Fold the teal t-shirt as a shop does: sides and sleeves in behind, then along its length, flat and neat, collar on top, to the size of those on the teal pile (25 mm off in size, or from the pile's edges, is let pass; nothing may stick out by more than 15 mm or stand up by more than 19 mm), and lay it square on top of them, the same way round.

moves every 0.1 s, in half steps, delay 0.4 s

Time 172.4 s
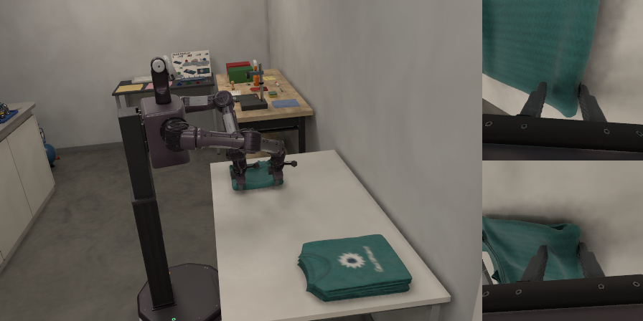C525 R525759737494587550510550414044e496663644 L478759730494587549510550414046e465647744

R497502501500500500496 L497500501501500498493
L497500501
R497500501
L497500501
R497500501498500499496 L497500501500500500497
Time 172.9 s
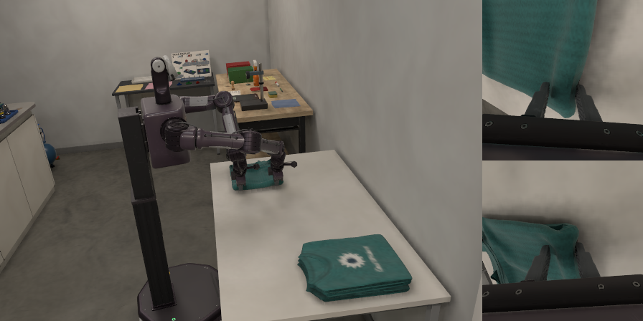C525 R525760737494586550510550414036e496663644 L478760730494587549510550414038e465648744

L497502501
R497500501500500500495 L497502501500500500496
hold
R498500499
R498500499500500500496 L497500501500500500495
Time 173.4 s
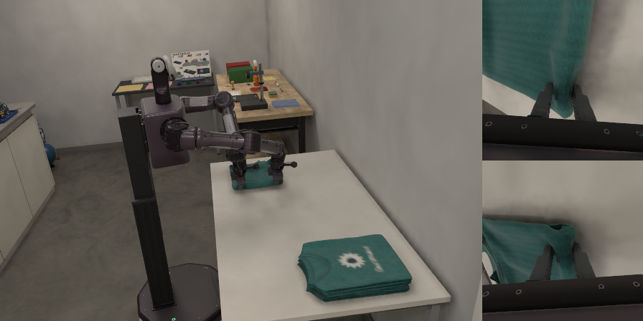C525 R525760737494587550510550414028e496663644 L478760730494587550510550414028e465648744

hold
R497500501
R497500501500500500496 L499500502500500500496
R497500501
hold
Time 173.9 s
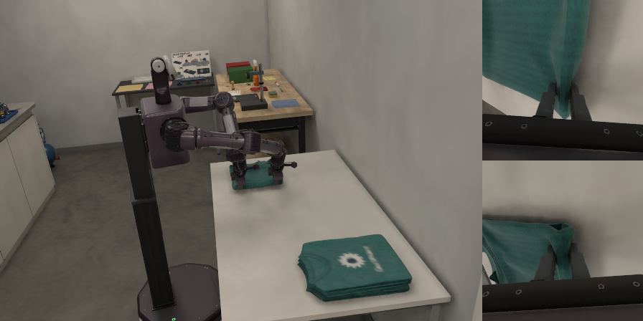C525 R525761737494587550510550414019e496663644 L478761730494586550510550414019e465648743

R497500501500500500495 L497502501500500500495
hold
L496502500
R497498501498500499496 L496502500498500499496
L496502500498500499496
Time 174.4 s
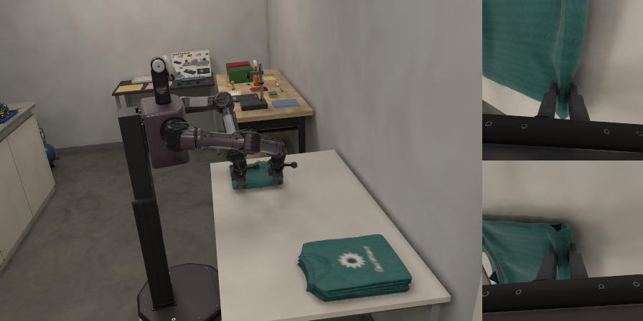C525 R525761737494586550510550414016e496664644 L478761730494586550510550414016e465648743

hold
hold
R498498499501500498497 L496500499499500502497
R498498499501500498497
hold
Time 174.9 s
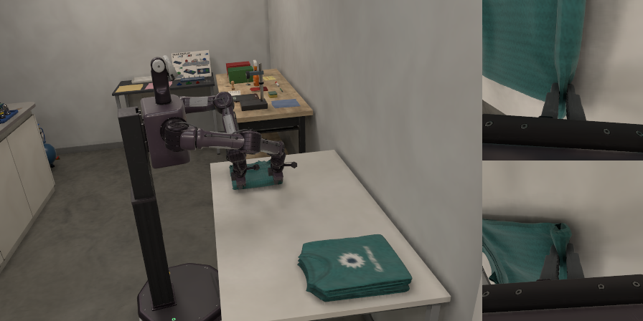C525 R525761737494587549510550414009e496664645 L478761730494586550510550414009e465648743

L497502501498500499500
R497500501
hold
hold
hold
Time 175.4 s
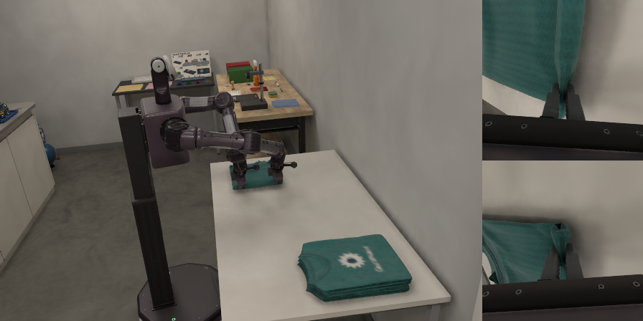C525 R525761737494587550511550414008e496663644 L478761730494586550510551414008e465648743

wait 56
R499498502
hold
hold
R497500501
hold
hold
R499488504 L496488505
R499474508 L494476509
R497464512 L494468515
R496462516e502478512 L493464517
R495460517e501476513 L494462519
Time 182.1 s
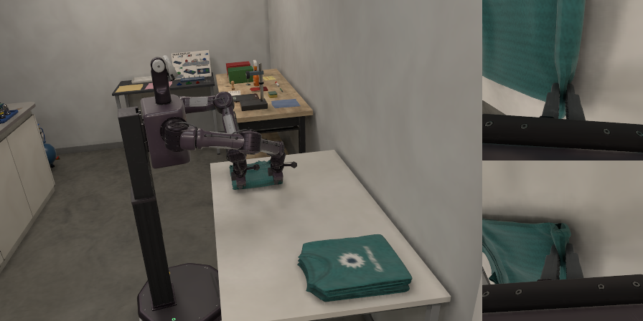C525 R525761737494587550511550414008e496664644 L478761730494586550510550414008e465648744

R496458522 L494460521e494458515
R495460524 L493458523e492450510
R495458524 L495458524e490456513
R496458522 L495460524
R496460522 L495460524
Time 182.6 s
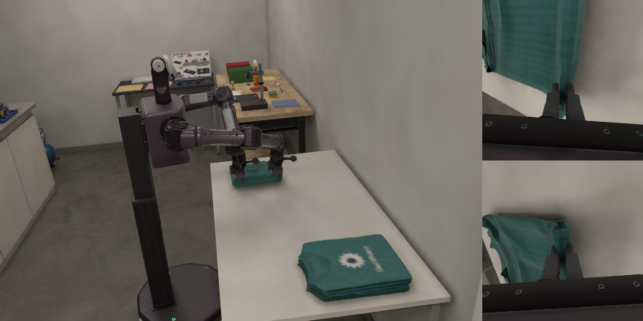C525 R525752740494587550511550414008e496658645 L478752733494587549510550414008e464641749

R493460523 L495460524e488460515
R495458524 L495460524e483450504
R496458522 L494458521e483458510
R494458519 L494458521e483466517
R496458522 L496460522e479458509
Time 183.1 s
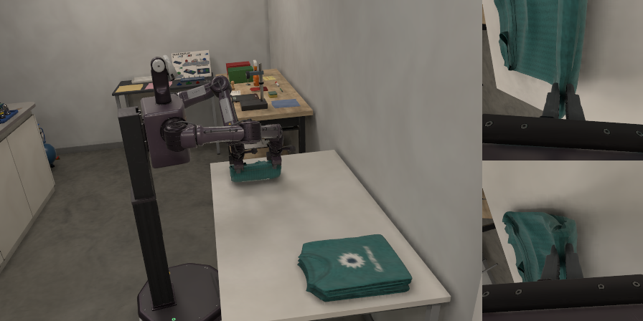C525 R524742746494587549510550414008e496653648 L477741740494587549510550414008e462629754

R496458522502502501500 L496458522502500501500e478456500
R496458520 L494458521e479462505
R494458519 L494458519502500501500
R496456520 L496458520
R496458520502500501500 L494458519502500501500
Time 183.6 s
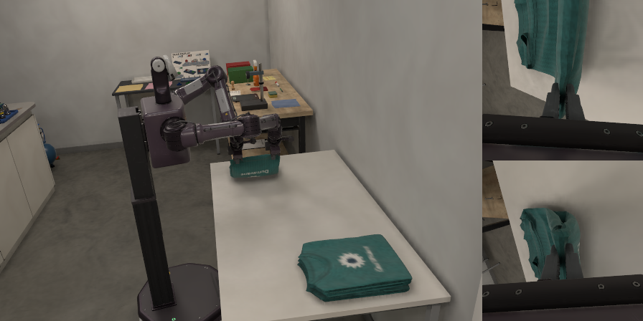C525 R524730752494587549510550414008e496648652 L476730746494587549510550414008e456617757

R494458519 L494458519
R494458519 L496458520
R494458519503500499500 L494458519502500501500e471466502
R494458519 L494458519e467460491
R495456517 L494458519e469466496
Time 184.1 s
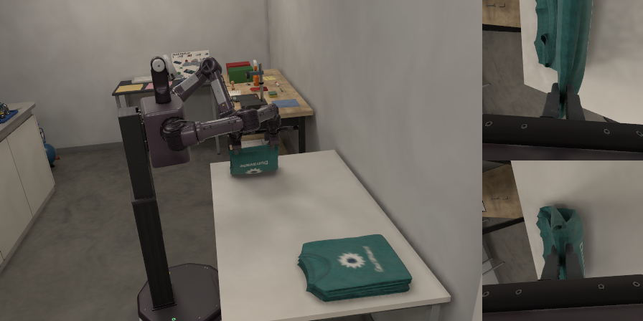C525 R523719758494586551509551414008e495643656 L475719752494586551510551415008e450607761

R496456520 L494458519502500501500
R496456520502500501500 L494458519
R495458517 L496458520
R496456516503500499500 L498456516504498500500
R497456514504500500500 L495454513
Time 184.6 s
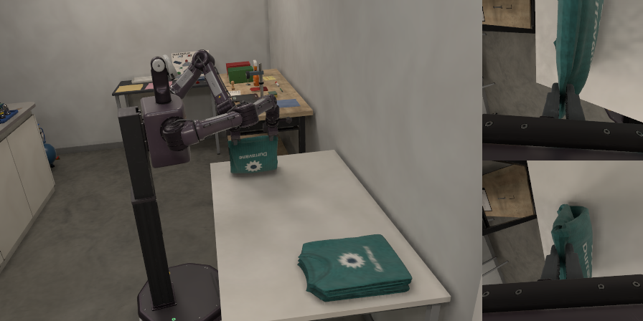C525 R522708764494586552509552415008e493638660 L475708757494586551509552415008e441598763

R496454511506500500500 L496454511504500500500e470474484
R496452509 L496454511506500502500e465470469
R497452507504500500500 L496452509506500502500e471476471
R496452509506500500500 L496452509506500500500
R496454509506500500500 L496454509506500500500
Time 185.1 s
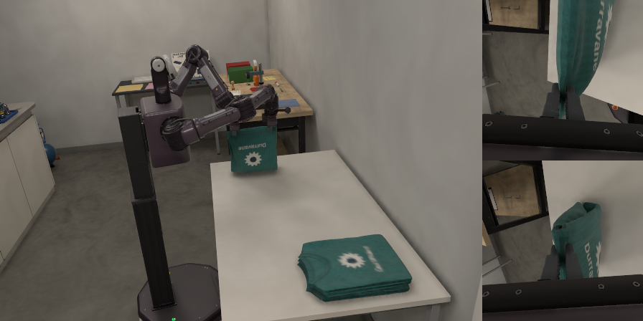C525 R522696769494584553509554416008e491633664 L474696763494584553510554416008e434592765

R496454509506500500500 L496456509506500500500
R497454507 L496454509
R497454507504500500500 L496452509506500500500
R494452509506500500500 L496452509
R495452507506500500500 L496454505506500502500e475486466
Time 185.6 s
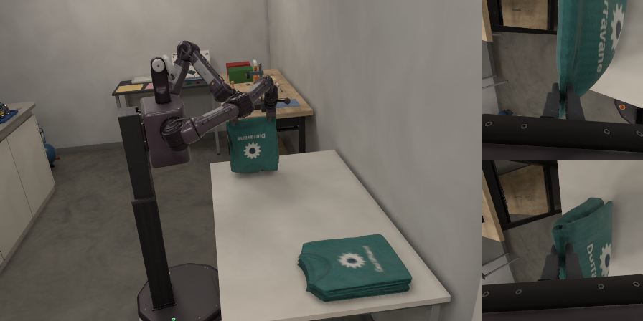C525 R521684773494582557509558419008e489628665 L474684766493582557509558419008e425585760

R499452504506500500500 L497454503506500500500e470484451
R497452501506500500500 L497452501508500501500e477488456
R496454499506500500500 L497452501506500500500e485494466
R498456499506500500500 L498456499506500500500
R498460499506500502500 L497462501506500500500
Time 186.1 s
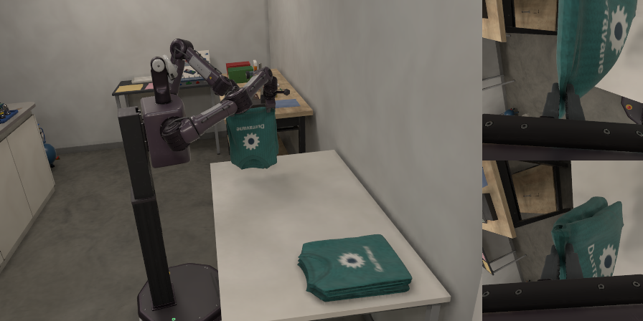C525 R521671775493579561509561421008e487624666 L473671769493579561509561421008e417581755

R498466499504500500500 L498466499
R498472499504500500500 L496472499504498501500
R496478499 L496478499
R497486497 L498486499
hold
